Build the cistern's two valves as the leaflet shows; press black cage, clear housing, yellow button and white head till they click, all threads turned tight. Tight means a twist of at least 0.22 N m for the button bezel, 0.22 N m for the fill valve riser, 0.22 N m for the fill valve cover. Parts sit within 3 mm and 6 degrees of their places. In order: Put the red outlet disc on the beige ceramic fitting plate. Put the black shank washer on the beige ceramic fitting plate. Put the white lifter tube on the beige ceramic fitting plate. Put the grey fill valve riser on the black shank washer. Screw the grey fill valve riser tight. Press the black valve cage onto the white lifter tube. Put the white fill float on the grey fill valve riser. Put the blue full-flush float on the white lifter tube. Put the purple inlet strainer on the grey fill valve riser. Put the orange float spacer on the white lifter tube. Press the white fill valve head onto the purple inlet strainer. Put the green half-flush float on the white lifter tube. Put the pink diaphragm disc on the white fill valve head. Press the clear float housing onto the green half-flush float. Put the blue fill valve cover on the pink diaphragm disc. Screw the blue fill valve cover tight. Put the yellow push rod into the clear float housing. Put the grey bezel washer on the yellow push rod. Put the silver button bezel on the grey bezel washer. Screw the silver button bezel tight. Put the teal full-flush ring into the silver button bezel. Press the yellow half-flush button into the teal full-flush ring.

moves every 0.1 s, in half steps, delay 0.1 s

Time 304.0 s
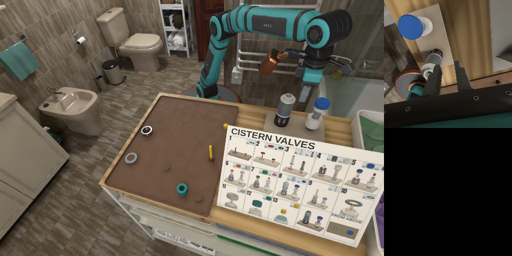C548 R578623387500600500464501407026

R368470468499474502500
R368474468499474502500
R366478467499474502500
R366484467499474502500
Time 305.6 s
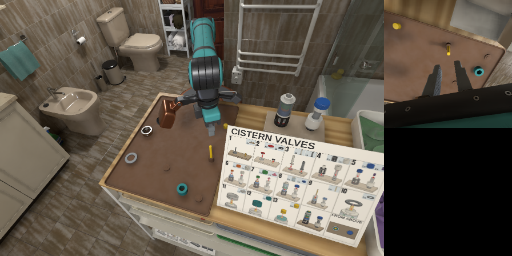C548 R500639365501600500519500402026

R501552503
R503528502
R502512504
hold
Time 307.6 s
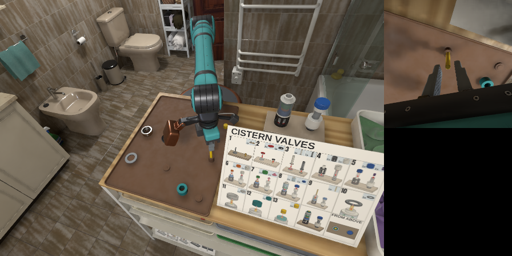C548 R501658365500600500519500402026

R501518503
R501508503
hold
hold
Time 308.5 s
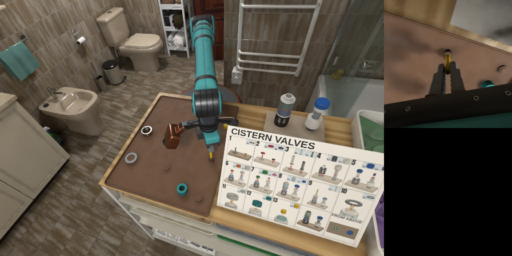C548 R501661365500600500519500402009

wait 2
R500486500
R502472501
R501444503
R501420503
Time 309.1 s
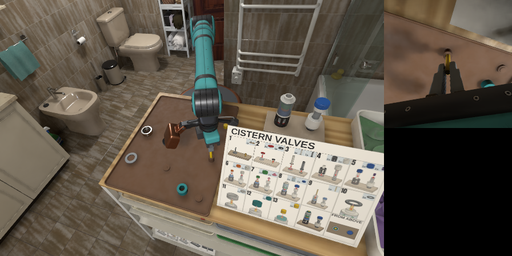C548 R501658365500600500519500402009

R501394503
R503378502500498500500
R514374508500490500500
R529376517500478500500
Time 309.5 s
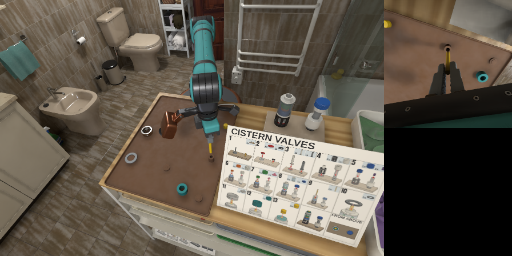C548 R501641365500600500520500402010

R556388531500458500500
R578402542500440500500
R598422550500424500500
R609436556500416500500
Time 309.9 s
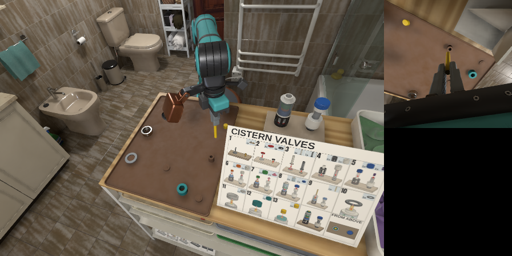C548 R510623370500600500544500410009

R617452558500410500500
R619462562501408498500
R620472560501406498500
R621476563501404498500
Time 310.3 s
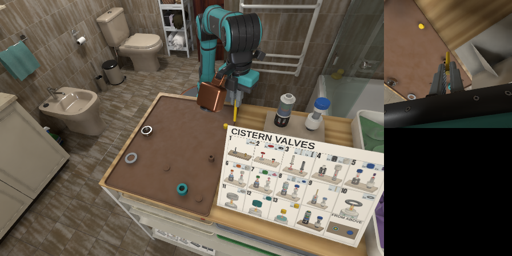C548 R529615380499600500584501445009

R621484563501404498500
R623490564499404497500
R623494564499404497500
R622498561499404497500
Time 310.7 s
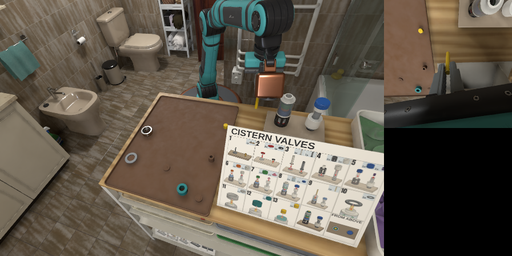C548 R547613389499600500600501492009

R620502560501406498500
R614504559501410498500
R599508552501422498500
R583510545501434498500
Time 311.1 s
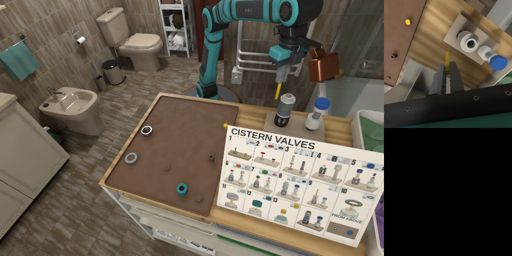C548 R570613401499600500585501552009

R559510530501454498500
R537508520501470498500
R517506510
R506502506498494499500
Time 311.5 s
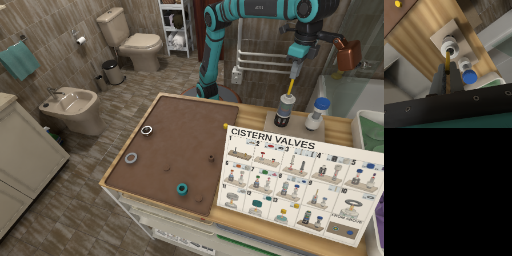C548 R580615406500600500568500574009

hold
hold
hold
hold
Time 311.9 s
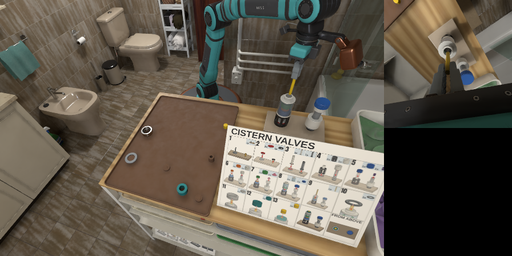C548 R581616406500600500567500574009

hold
hold
R493496500
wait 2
R496498502
hold
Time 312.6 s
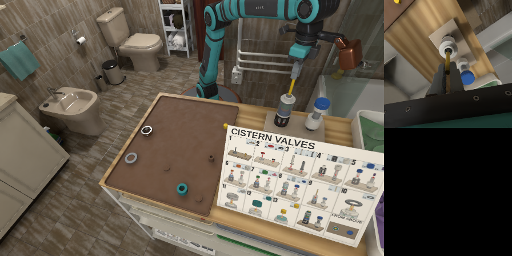C548 R580616406500600500567500574009

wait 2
R498498503
R498502503
R498506503
R496510502
R497510501
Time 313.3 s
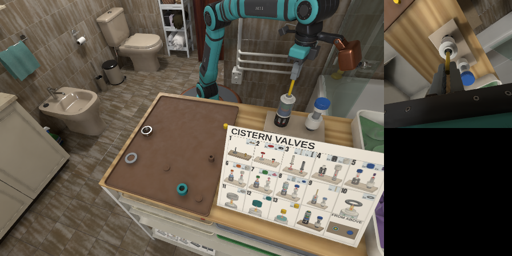C548 R580617406500600500567500574009

R496510502
R499510502
R498512503
R499510502
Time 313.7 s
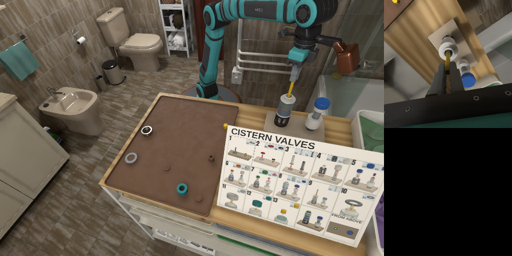C548 R580619406500600500567500574009

R497510501
R497510501
R496512502
R498512503
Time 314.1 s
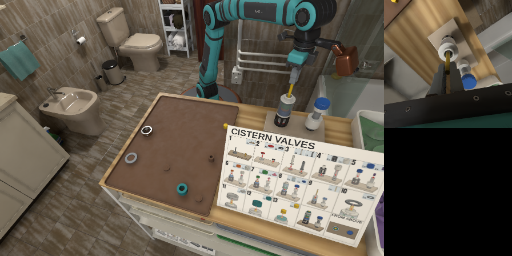C548 R580621406500600500567500574009

R498510503
R499510502
R497510501
R497508501
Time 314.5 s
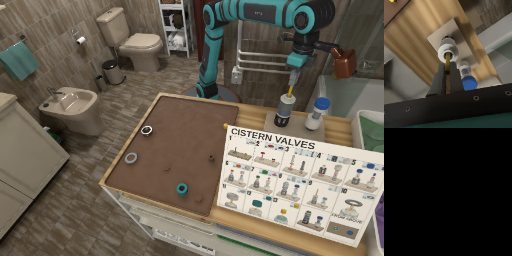C548 R580624406500600500567500574009

hold
hold
hold
R498504503
R498512503
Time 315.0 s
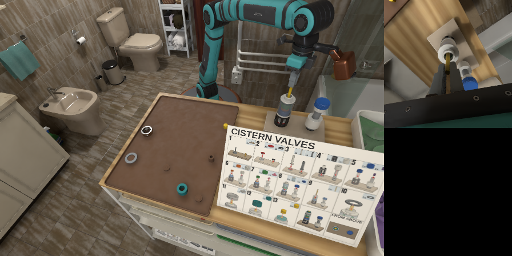C548 R580625406500600500567500574009

R498526503
R497534501
R497540501
R497540501
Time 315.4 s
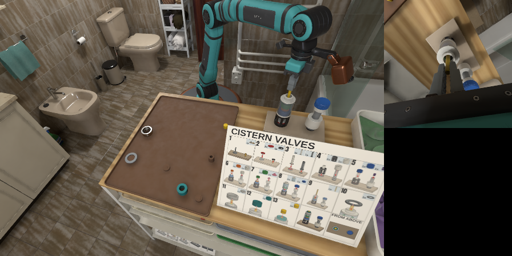C548 R580630406500600500567500574009

R498534503
R498526503
R498518503
R499510502
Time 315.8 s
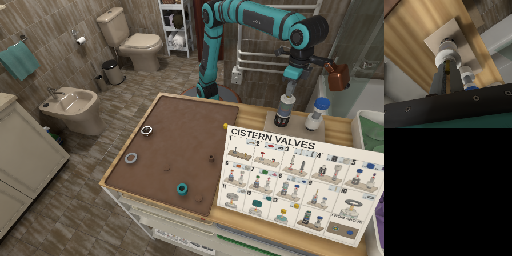C548 R580636406500600500567500574009

R497504501
R497500501500500500511
hold
hold
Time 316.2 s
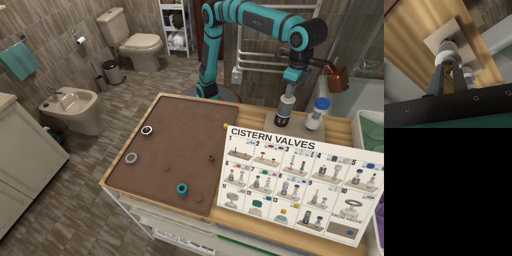C548 R580637406500600500567500574020

hold
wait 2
R498486503
R496474502
R490450501
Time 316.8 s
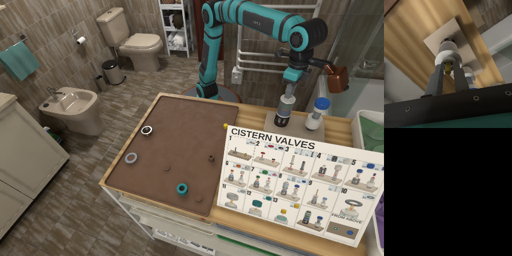C548 R580636406500600500567500574020

R478434498
R450426494
R421430488
R394446483
